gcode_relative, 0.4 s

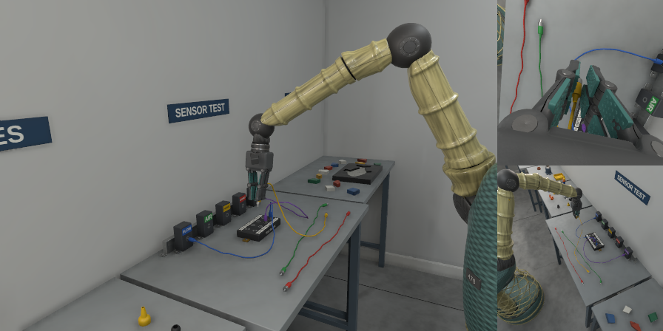R 748 -304 226, 9 15 -99, 89 -45 1, 13. Base. Camera 666 799 590, 9 -97 -23, -100 -9 -4

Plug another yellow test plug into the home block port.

G91 G1 X15.8 Y-73.1 Z-31.1 A-14.0 B6.8 C-0.6 S0.0
